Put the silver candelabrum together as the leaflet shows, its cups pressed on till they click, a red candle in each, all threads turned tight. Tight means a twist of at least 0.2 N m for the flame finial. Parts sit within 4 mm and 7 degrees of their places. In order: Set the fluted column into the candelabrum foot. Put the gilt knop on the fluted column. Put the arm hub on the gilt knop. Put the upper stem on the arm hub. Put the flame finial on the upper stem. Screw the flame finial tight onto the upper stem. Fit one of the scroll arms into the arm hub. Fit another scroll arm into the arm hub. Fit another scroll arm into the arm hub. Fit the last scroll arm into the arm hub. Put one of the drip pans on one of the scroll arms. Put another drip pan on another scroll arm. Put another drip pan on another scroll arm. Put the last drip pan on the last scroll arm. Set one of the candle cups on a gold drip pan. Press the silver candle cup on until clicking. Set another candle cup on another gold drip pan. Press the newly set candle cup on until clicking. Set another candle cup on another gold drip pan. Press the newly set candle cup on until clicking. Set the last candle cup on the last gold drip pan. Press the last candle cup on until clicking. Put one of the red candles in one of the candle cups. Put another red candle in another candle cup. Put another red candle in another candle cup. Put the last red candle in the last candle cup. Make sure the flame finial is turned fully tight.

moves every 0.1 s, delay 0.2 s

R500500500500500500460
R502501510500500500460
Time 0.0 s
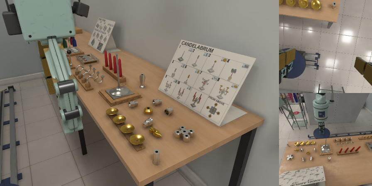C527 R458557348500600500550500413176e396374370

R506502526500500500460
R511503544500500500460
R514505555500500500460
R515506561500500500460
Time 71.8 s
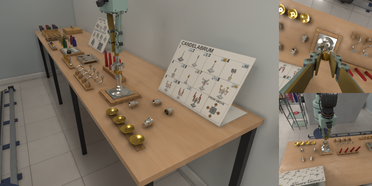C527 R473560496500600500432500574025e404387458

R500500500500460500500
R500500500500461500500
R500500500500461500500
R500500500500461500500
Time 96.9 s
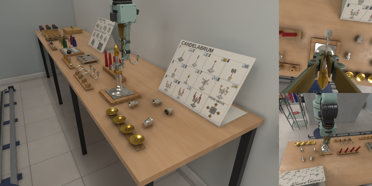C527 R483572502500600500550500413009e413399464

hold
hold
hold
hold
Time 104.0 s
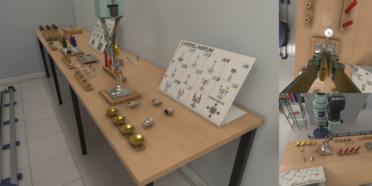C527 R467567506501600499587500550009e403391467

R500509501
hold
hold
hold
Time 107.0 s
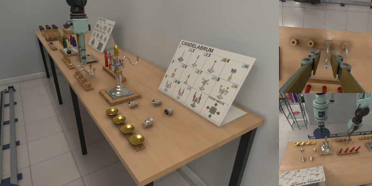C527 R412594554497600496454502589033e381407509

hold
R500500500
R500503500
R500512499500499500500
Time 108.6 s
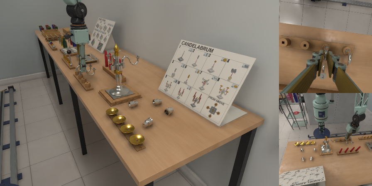C527 R411606554496600498451500587010e384416515

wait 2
R500488500
R500476500
R501467498500501500500
R503465495500503500500
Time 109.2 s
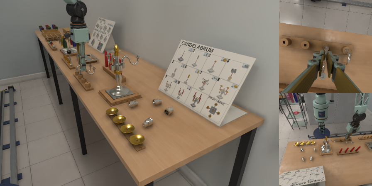C527 R411603554496600498450500587009e383414514

R507461482500507501500
R513457468499511501500
R520461458499515500500
R524464453499519500500
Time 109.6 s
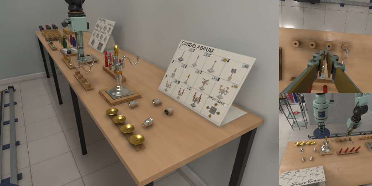C527 R413587549497600499457500590009e380402505

R527468451499521500500
R530470451498523500500
R532473452498525500500
R535475452498527500500
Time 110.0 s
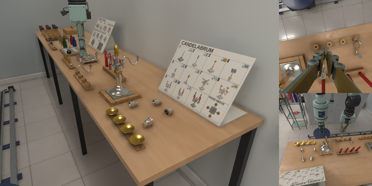C527 R422573531497600501481498598009e382387486

R537476452498528499500
R539477454497528499500
R541479456497527499500
R544481457497527499500
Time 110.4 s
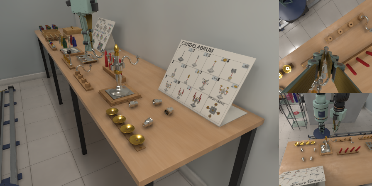C527 R438560507497600503527498596009e387379467

R547483459498526498500
R550486461498525498500
R554491466497523498500
R555499474497521498500
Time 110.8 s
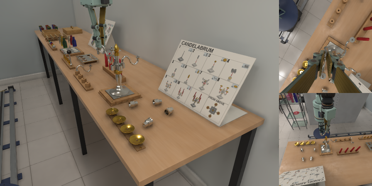C527 R455553491498600502559500581009e392376453

R544517493498517498500
R529533510499514498500
R512535518498509497500
R499525517499505497500
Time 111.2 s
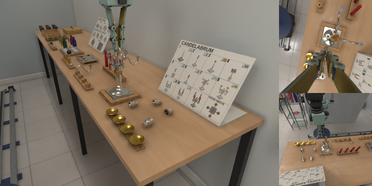C527 R478555481497600501583502556009e404383447

R496511510
R499504503501501498500
R500500500
hold
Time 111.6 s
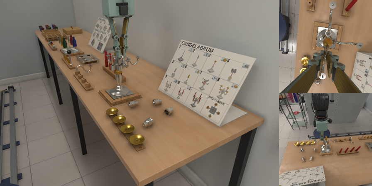C527 R479564486500600499586501551009e409390454

hold
R500503500
R500507500
R500508500
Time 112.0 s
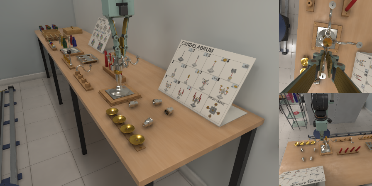C527 R479564486500600500587500550009e409390453

R500507500
R500508500
R500511500
R500511500
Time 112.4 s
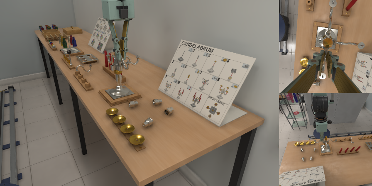C527 R479567486500600500587500550009e411392454

R500509500
R500505500
hold
hold
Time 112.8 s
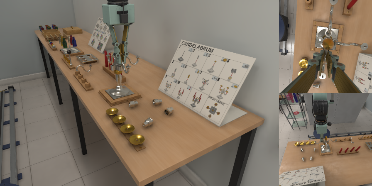C527 R479571486500600500587500550009e413394455

R500500501499500500500
hold
hold
R500500500500500500524
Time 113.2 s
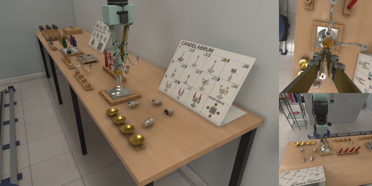C527 R479572486500600500586501550009e413394455

hold
hold
hold
hold
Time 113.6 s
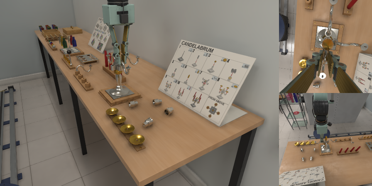C527 R479572486500600499586501550021e413395455

hold
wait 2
R500486500
R500470500
R499456500
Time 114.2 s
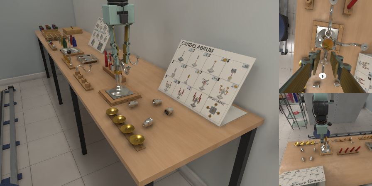C527 R479572486500600499586501550033e413394455

R500452501
R497450503500499501500
R492454509500497501500
R479475524500493501500
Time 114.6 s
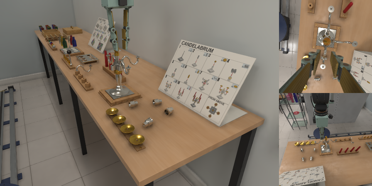C527 R478552487500600500586500550033e404385452

R465499539499488501500
R460514545499484501500
R459519544500481502500
R461521542501479502500
